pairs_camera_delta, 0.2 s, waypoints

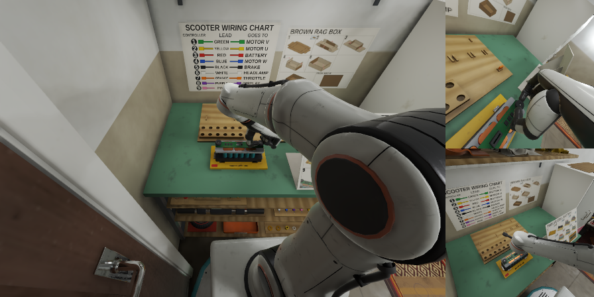R 160 -15 735, 2 65 76, 97 -21 16, 8, tips 25 46 154, 25 86 156, 9 64 89, -15 61 80, -31 60 72. Base. Camera 635, 0 -66 -75

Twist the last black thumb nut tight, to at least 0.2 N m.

position x=-3 y=-1 z=+0 rotation rx=-1.1 ry=+16.9 rz=+19.1 grip=-8 thumb thumb_x=+1 thumb_y=+9 thumb_z=-4 index index_x=+2 index_y=-9 index_z=-5 middle middle_x=+0 middle_y=+0 middle_z=+0 ring ring_x=+0 ring_y=+0 ring_z=-1 little little_x=+1 little_y=-1 little_z=+0 | base forward=+0 left=+0 turn_left=+0.0
